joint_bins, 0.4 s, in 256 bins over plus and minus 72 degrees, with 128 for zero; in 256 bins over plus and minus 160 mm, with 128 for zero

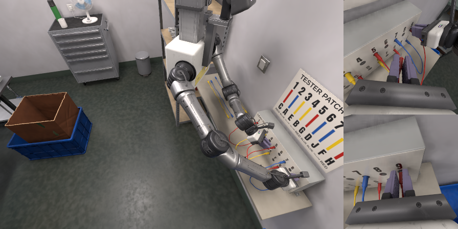R joints 72 38 -100 51 -12 26 -89, 746 -298 142, 65 60 -47, 67 -74 0, 12. L joints 41 -18 -58 73 -23 -71 -124, 579 -211 202, 87 -14 -47, -16 -99 0, 11. Torso joints 453. Base. Camera 369 -834 1004, -34 54 -77, 86 50 -3

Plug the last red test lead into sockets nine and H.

128 128 128 129 128 128 128 0 128 128 128 128 128 128 128 0 128 128 128 128
